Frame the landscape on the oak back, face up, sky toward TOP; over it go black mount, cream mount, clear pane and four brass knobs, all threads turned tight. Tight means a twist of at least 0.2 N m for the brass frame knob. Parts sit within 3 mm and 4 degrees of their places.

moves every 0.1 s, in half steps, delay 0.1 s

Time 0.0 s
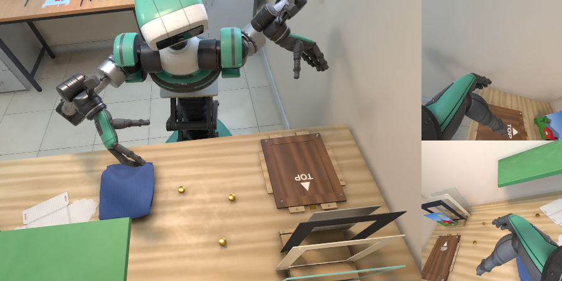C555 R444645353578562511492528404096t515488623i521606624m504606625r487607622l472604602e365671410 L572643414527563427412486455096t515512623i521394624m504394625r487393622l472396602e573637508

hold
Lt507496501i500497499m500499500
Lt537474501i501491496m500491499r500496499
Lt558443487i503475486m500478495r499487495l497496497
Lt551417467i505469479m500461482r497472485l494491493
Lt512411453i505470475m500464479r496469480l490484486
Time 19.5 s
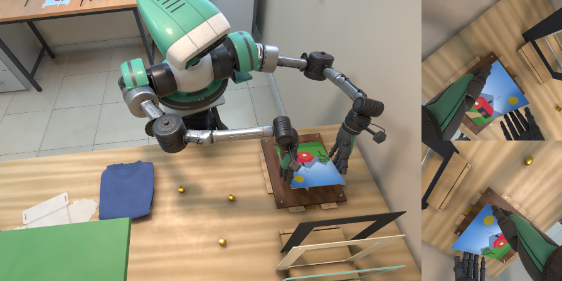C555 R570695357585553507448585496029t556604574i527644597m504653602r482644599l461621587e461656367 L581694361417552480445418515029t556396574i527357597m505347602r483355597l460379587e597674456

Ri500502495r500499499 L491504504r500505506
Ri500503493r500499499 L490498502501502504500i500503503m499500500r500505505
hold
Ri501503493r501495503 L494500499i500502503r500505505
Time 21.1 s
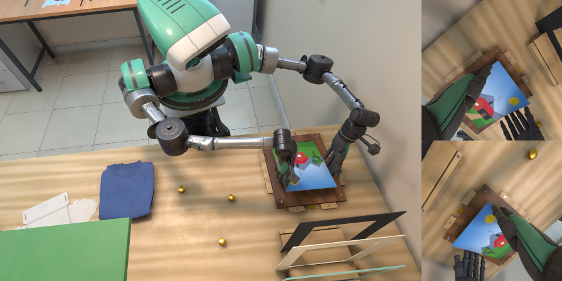C555 R569703358583554514446584502030t556604574i527645595m504653602r482645596l460622587e462661367 L580702361415551483448415507029t556396574i527356597m504347603r482355598l460378587e597677454

R508502508r501496505 L498504507i500501500m500499499
R504500507i500497504 L492504508i500502501
R500498510i500497504 L490504509i500501499m498497497
R502498510r500496505 L492504508i499502500m497498497r500501501
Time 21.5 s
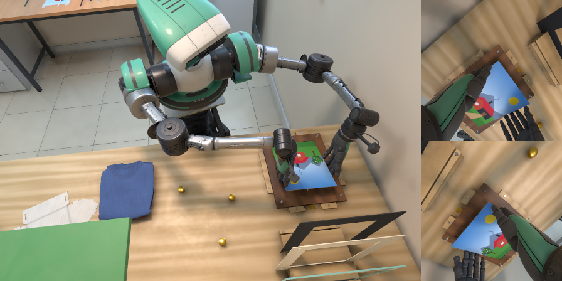C555 R570704359583554513445584502029t556604574i527643597m504653602r483645597l460622587e462661367 L580703363416551483447415507029t556396574i527356597m507348603r482355598l460378587e597677456

R504500507i500497503m500500499 L491502506i500500499m496498497
Li499500498m496499498
Rm500501499 L495504503i500501498m496499498
Rr499498503 Li500500499r500503503
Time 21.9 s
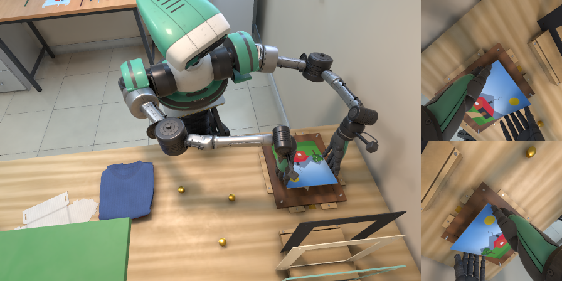C555 R569703360583554513445584501028t557604574i527641599m504653602r483644598l460622587e462660367 L579702364415551484448415507030t556396574i527356596m504346601r483354596l460378587e597676457

Rt498500501 Li500502503m498500500
R502506501 L500504500i500500502m498499499
R500506500i499500500r499498502 L502504500i500502503r499503503
R500506500t497501500 L504504499i500500501m498500501r499503503
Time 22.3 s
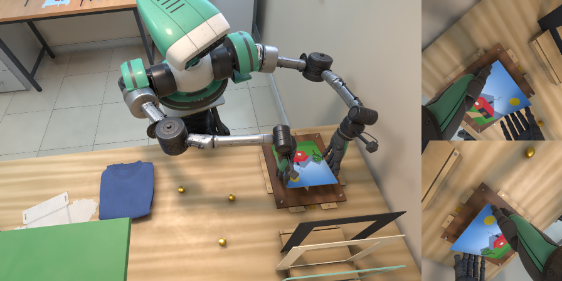C555 R569703360583554513445584501029t557603574i527641599m504654602r483645598l460622587e462660367 L579702364415551484448415507029t556396574i526357597m504347601r483355597l460378586e597676457

R498506499i500502498 L504504501i500501501m498500501r499503503
R498506499t496502500r499498502 L504504501i500499499m498499499r499502502
R496506499 L504504501
R493506498t495502499i500501499 L504504501r499500501
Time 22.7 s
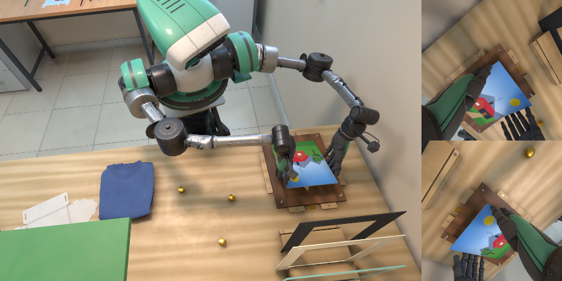C555 R569703360583554513446584501031t558603575i527643598m504654602r483643599l460622586e461660367 L580702364415550484448415507028t556396574i526358597m504348604r482358600l460378586e597676457

R493506498t496502499r499499501 L506504501m498497496r500498499
R489504497t496503498r499501499 L511500502r500498498
R484500496t495503498r500502497 L515496501m498495495r501498498
R484478496 L515474501
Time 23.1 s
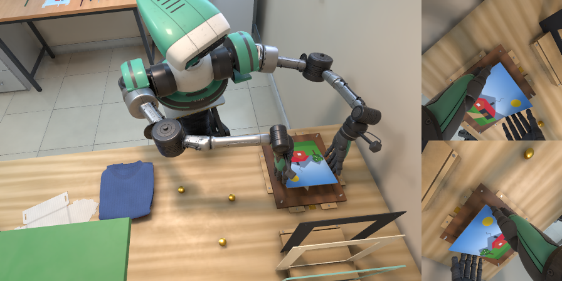C555 R567703360583554513446584501030t556604575i527643597m504654602r482643600l460622586e460660366 L582702364415550484448415507028t556396574i526357597m503348603r482356599l460378586e597676456

R489454498t499500500 L510452500m500497497e500484492
R494458501t502499501 L504458501m501500500
R497482503t503499501 Lm502500500
hold
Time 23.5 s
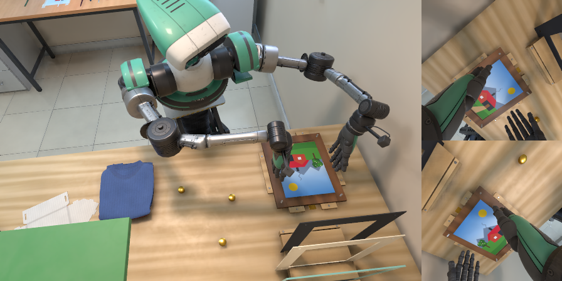C555 R565696360584553513446584502029t554605574i527643597m504654602r482644598l460622586e457657365 L583695364415550484449414507030t556396574i526357597m503344600r483355598l460377586e597674455

Lm501501501
Rt501500500 L498500499
L472498480502500500500m500502502
L443498454506502499500
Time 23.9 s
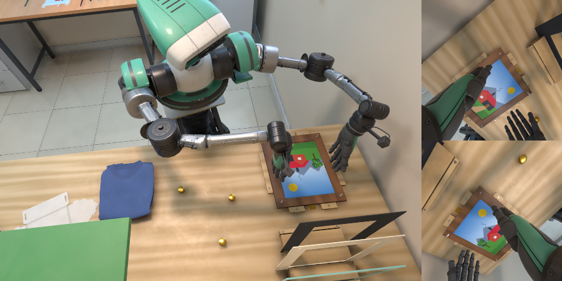C555 R565696360584553513446584502030t556604574i527643597m504654602r482644597l460623586e457657365 L583696364415549484449414506030t556396574i526357597m504345601r483355598l460377586e597674455

Rt501499500 L427498438509502496500
Rt501500500 L427498436509502496500l500499498
Rt499500500 L427498438508502498500
Rt499500500l500501498 L428500440508500498500
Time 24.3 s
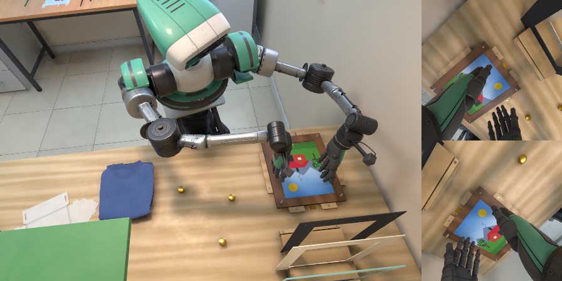C555 R565697359584553513446584502030t557604574i527643597m504654602r482644597l460623586e457657365 L568695352416552488447415502029t556396574i526357597m504347602r483355598l460378586e594676441

L428498440508500498500e467494426
L428500440508502498500e463488427
L435504446507502496500
L448512457505500497500
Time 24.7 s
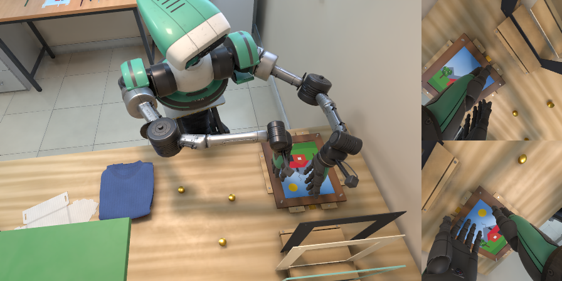C555 R565696360584553513446584502030t555604574i527643597m504654602r482644597l461622587e457657365 L555695341416553492446416498029t556396574i526357597m504347602r483355598l461378587e587675425

L470526477
L490538492
L500534500
L502522501
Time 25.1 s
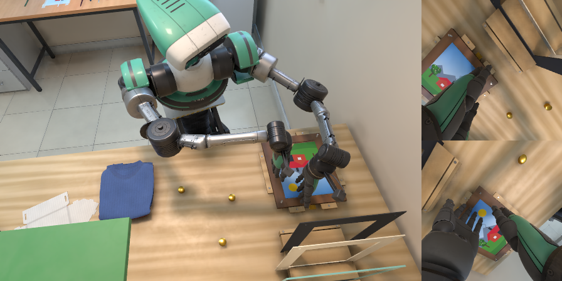C555 R565696360584553513446584502030t555604574i527643597m504654602r482644597l461622587e457657365 L547701335417555494445416496029t556396574i526357597m504347602r483355598l461378587e582677419

hold
L500502500
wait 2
L498502500
hold
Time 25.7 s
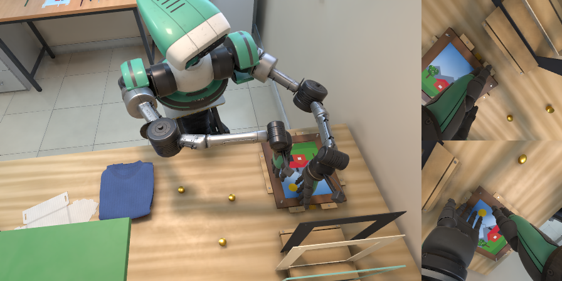C555 R565696360584553513447584502030t555604574i527643597m504654602r482644597l461622587e457657365 L548703335417555493445416496029t556396574i526357597m504347602r483355598l461378587e582678420

L500502500
L500502500
hold
hold
L499500504
